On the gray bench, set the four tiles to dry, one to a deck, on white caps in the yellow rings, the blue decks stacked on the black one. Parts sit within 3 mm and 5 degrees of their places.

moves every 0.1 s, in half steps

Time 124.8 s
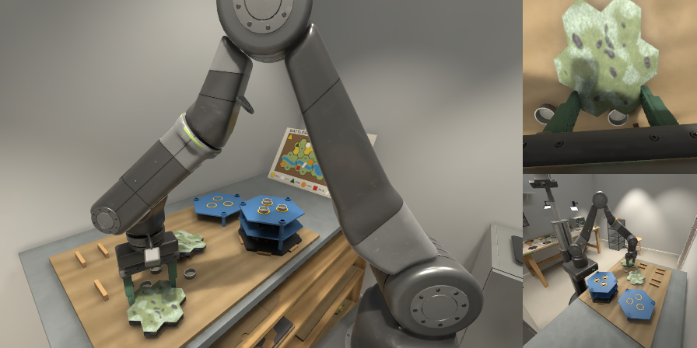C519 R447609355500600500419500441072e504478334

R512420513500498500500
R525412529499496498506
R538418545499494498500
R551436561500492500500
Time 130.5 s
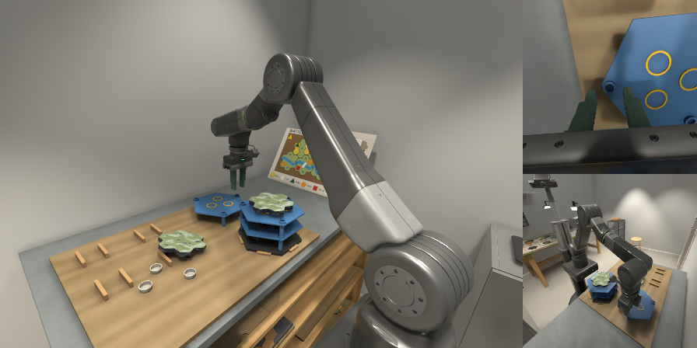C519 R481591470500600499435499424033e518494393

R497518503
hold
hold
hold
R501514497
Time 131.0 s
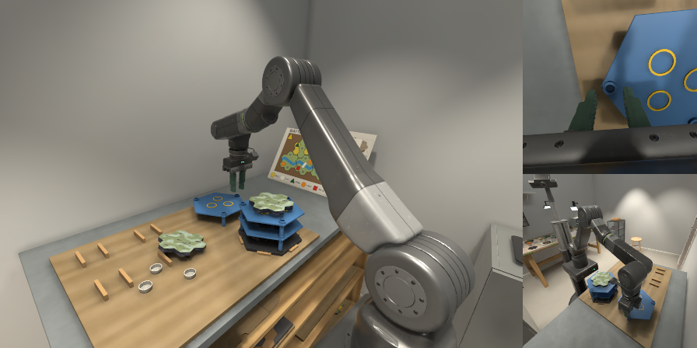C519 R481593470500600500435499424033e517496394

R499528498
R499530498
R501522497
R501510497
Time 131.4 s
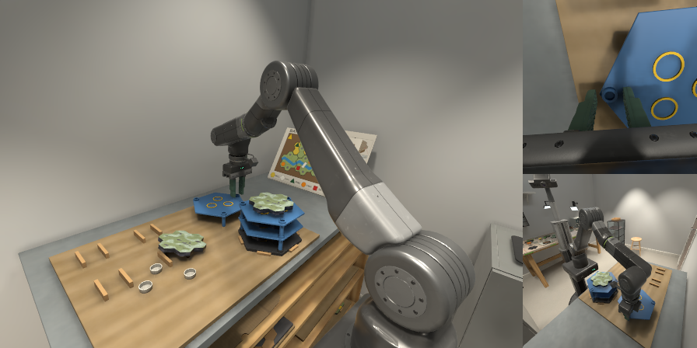C519 R481599470500600500435499424033e516498395

R501502497
hold
R501498497500500500467
hold
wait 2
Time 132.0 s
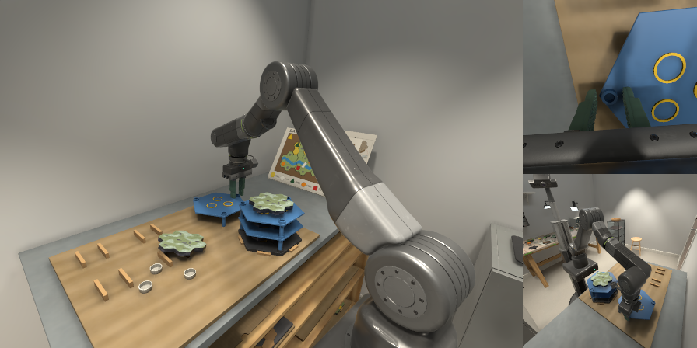C519 R481599470500600500435499424023e516498396

hold
hold
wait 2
R499490498
R499478498
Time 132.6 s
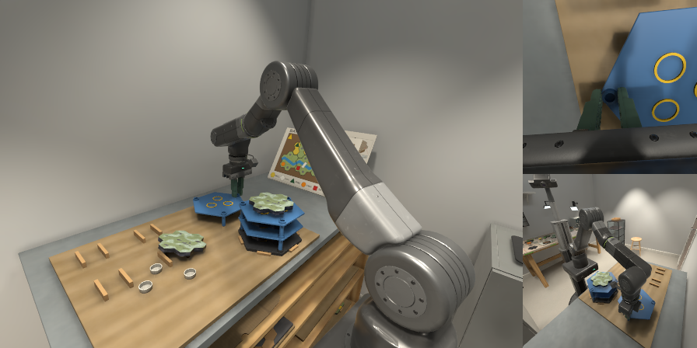C519 R481598470500600500435500424019e516498395

R501454497
R505432496
R511408491
R518396486
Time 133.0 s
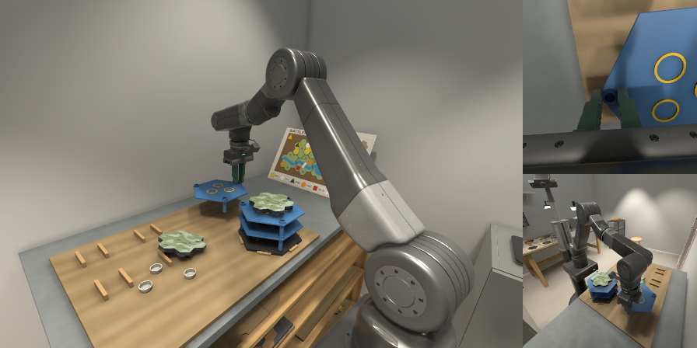C519 R482582469500600500435500424019e519492391

R533396476
R550406464
R568426451
R580448442
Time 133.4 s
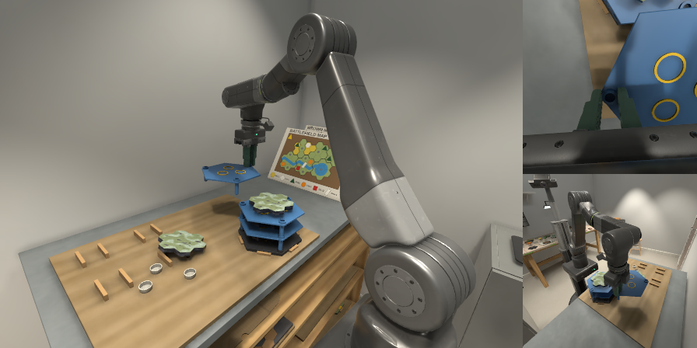C519 R494565460500600500435500424019e529480381

R587468437
R589480433
R589486433
R589492433
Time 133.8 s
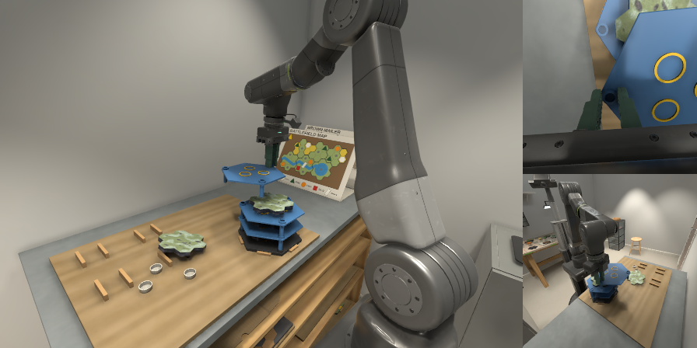C519 R514561446499600500435500424019e542468367

R585512437
R575532446
R545540467
R518536486
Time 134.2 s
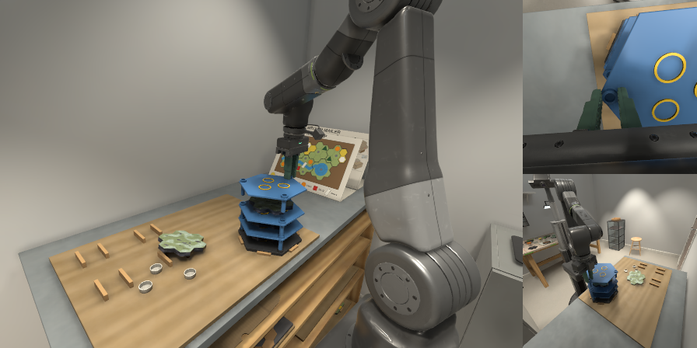C519 R527568437500600500435500424019e549464359

R503522497
R499506498
hold
hold
R501508497
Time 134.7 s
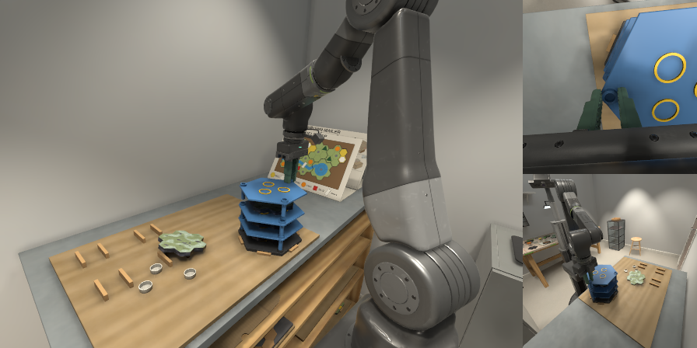C519 R527570437500600500435500424019e549464360

R501520497498500501500
R501520497
R499514498500500500514
R499508498500500500500
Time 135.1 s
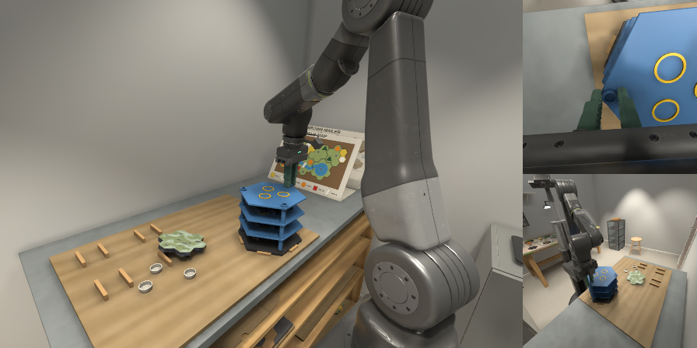C519 R527574437500600499435500424019e548465362

hold
hold
hold
hold
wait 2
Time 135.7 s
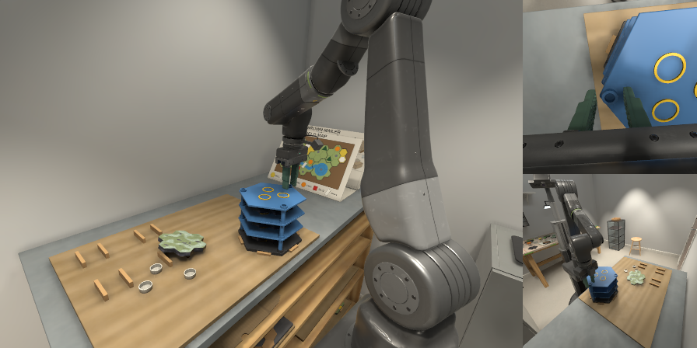C519 R527574437500600499435499424033e548465363

R498480494500500500507
R491462489
R466460464
R442472437
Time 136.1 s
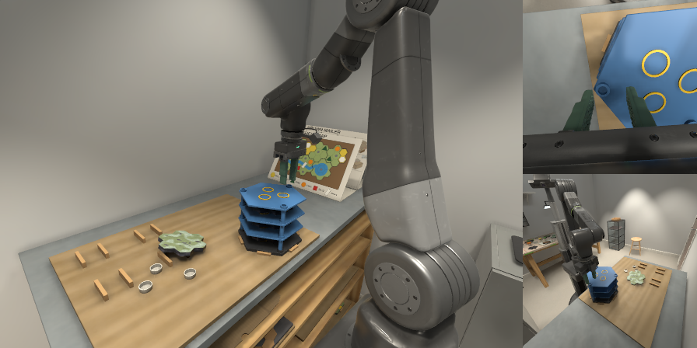C519 R523568434500600499435499424040e549464358

R427486422
R425498421
R425506421
R425508421
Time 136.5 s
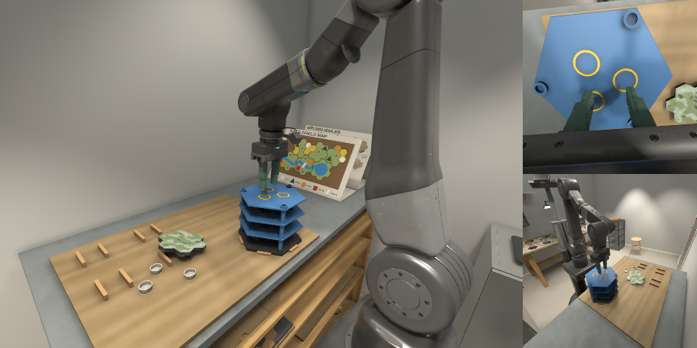C519 R507567417500600499435500424040e547462349

R425506421
R425506421
R425506421
R423506421
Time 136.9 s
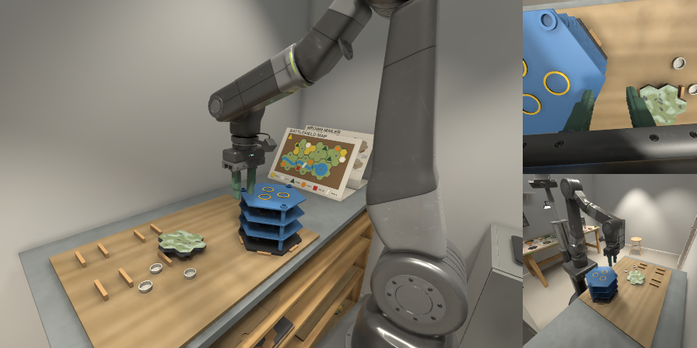C519 R492569402500600500435500424040e544461343

R423508423
R425512422
R429524425501500502500
R433542430
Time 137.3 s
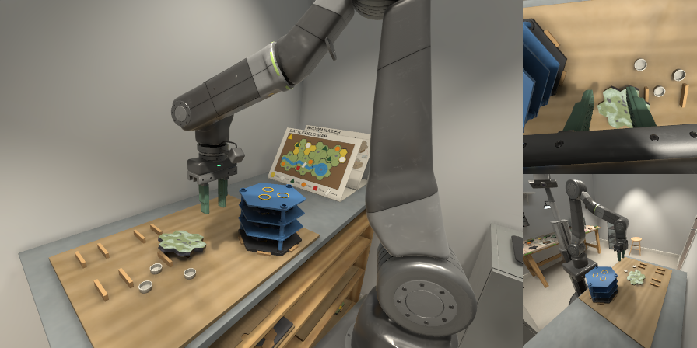C519 R473572384500600500435500424040e537463340

R444566443
R457584457
R473596472
R485598484
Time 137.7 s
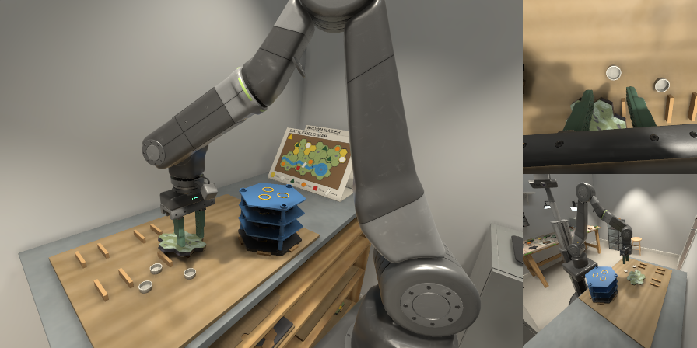C519 R463589374500600500435500424040e522468340

R495580493
R499554498
R502526499
hold
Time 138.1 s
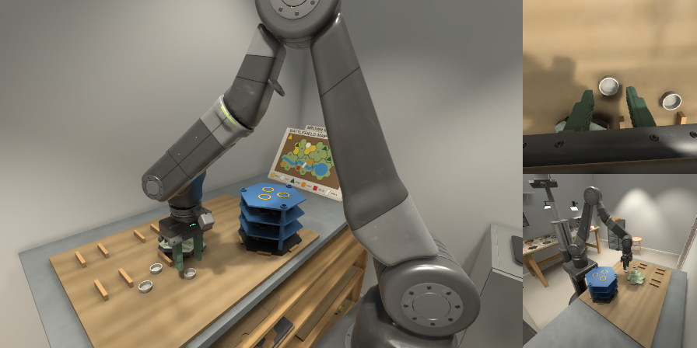C519 R462602373500600500435500424040e513473342

hold
R504498498
R504502498
R502518499
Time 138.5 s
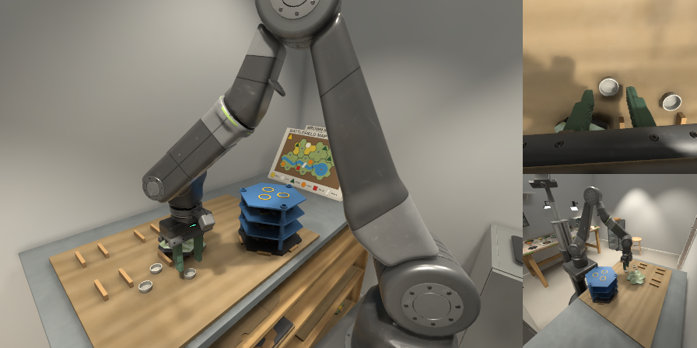C519 R462603373500600500435500424040e513473342

R503532501
R503532501
R502526499
R502514499
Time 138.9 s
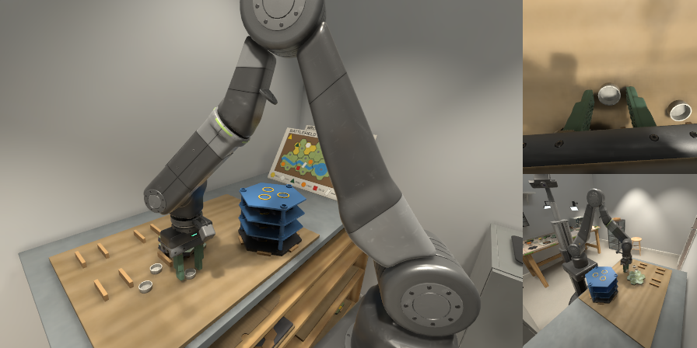C519 R462609373500600500435500424040e508476343

hold
hold
R502498499500500500484
hold
hold
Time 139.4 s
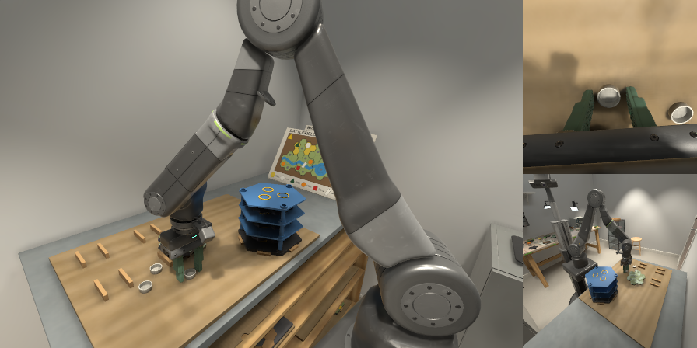C519 R462610373500600500435500424033e508476344

hold
hold
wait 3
R503478501
R503454501
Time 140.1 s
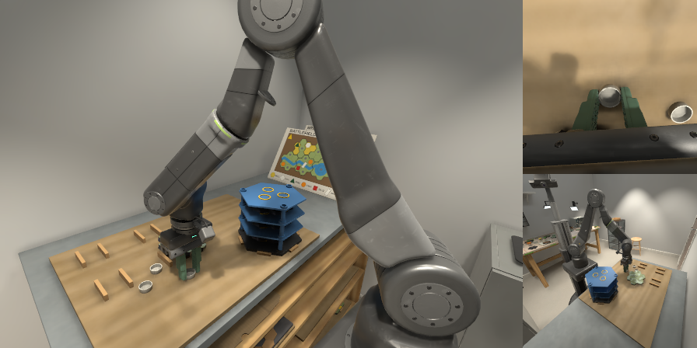C519 R462610373500600500435500424027e509476343

R508422503
R514402507
R525394518
R535400527
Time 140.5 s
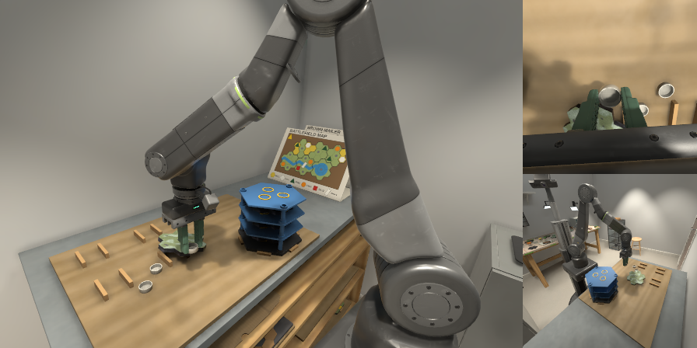C519 R464592374500600500435500424027e524467341

R551414540
R563428550
R576448560
R583466566
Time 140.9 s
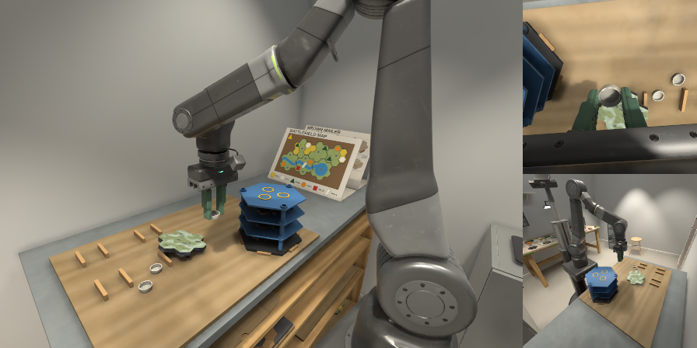C519 R476574383499600500435499424027e539462340

R585476567
R586480569
R586480569
R586480569
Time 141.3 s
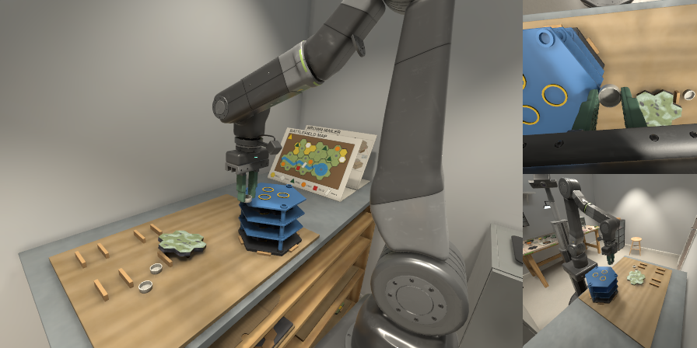C519 R497568400499600499435499424027e548460341

R586480569
R584484569
R580502565
R570520556
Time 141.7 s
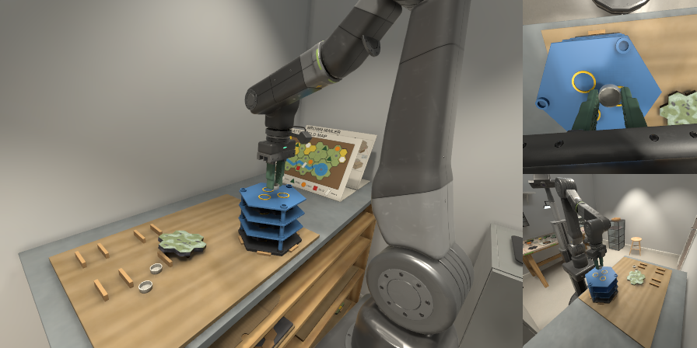C519 R515566414499600499435499424027e553460344

R541530533
R515532511
R503522501
hold
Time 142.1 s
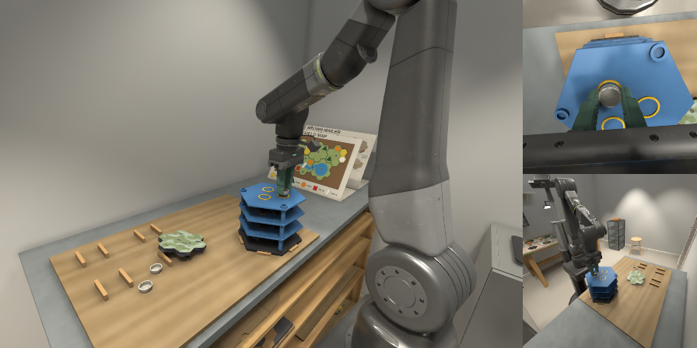C519 R521571418500600499435499424027e551461348

R499500498
hold
hold
hold
R500502500
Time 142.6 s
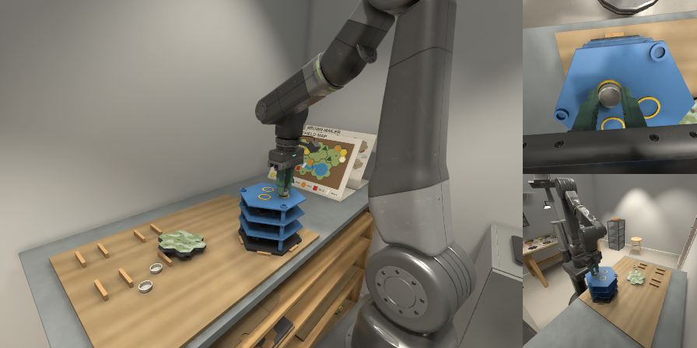C519 R520572418500600500435500424027e551461348

R499504503
R500508500
R500508500500500500513
hold
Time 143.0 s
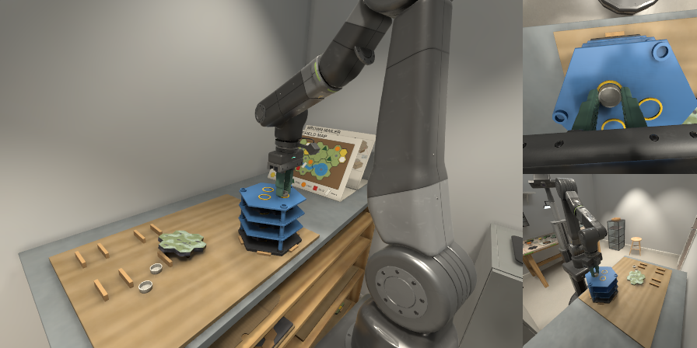C519 R520573419500600500435500424027e550461349

hold
R501500497
hold
hold
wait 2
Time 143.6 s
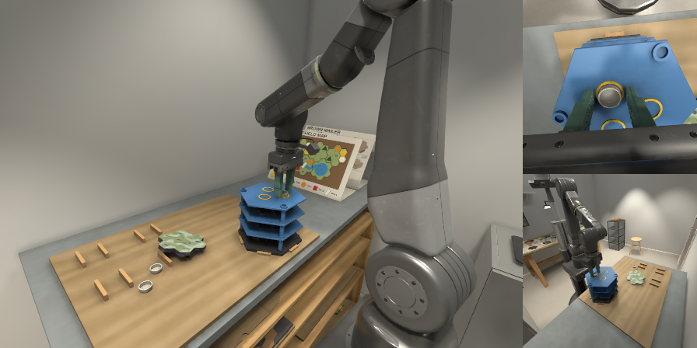C519 R520573419500600500435500424040e550461349

R498480496
R490462491
R462466470
R431480446
